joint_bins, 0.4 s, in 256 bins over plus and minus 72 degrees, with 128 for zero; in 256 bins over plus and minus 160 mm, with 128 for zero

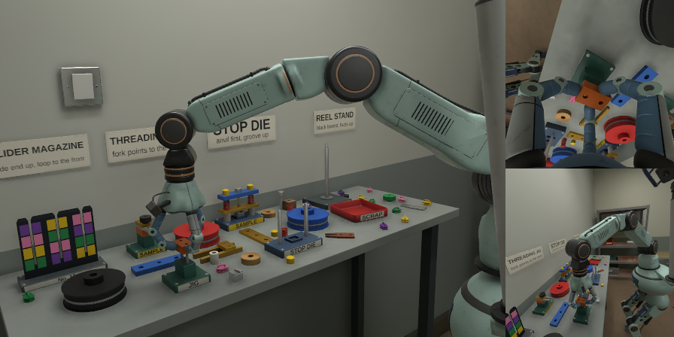R joints -44 44 60 -8 69 56, 456 435 76, 2 -1 -100, 98 -18 2, 31, tips 0 -22 132, 21 11 132, -21 12 132. Torso joints 259. Base. Camera -243 922 414, 70 -69 -20, -71 -70 -4

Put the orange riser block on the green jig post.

128 130 130 128 124 128 29 128 128 128 128 128 128 128 128 128 128 128 128 128
